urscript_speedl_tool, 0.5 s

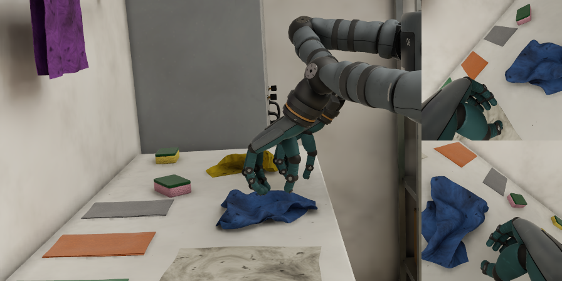R 171 339 1253, -1 100 -4, -98 -1 22, 26, tips 15 26 125, 21 67 125, 4 67 125, -12 68 121, -27 70 109. L 97 288 989, 3 100 -1, 92 -3 -40, 28, tips 15 -26 124, 21 -68 125, 4 -68 125, -12 -69 121, -28 -71 109. Camera 401, -2 19 98, 100 8 0

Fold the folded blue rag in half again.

speedl(in_tool([0.031, -0.005, 0.011, 0.00, -0.08, -0.35]), a=5) # right
rq_move(221) # right
set_thumb([0.001, 0.027, -0.005]) # right
set_index([0.000, -0.013, -0.002]) # right
set_middle([0.000, -0.006, -0.003]) # right
set_ring([0.000, -0.005, 0.000]) # right
set_little([0.000, -0.007, 0.000]) # right
speedl(in_tool([-0.002, 0.000, 0.002, 0.00, 0.00, 0.00]), a=5) # left
rq_move(182) # left
set_thumb([0.000, 0.000, 0.000]) # left
set_index([0.000, 0.000, 0.000]) # left
set_middle([0.000, 0.000, 0.000]) # left
set_ring([0.000, 0.000, 0.000]) # left
set_little([0.000, 0.000, 0.000]) # left
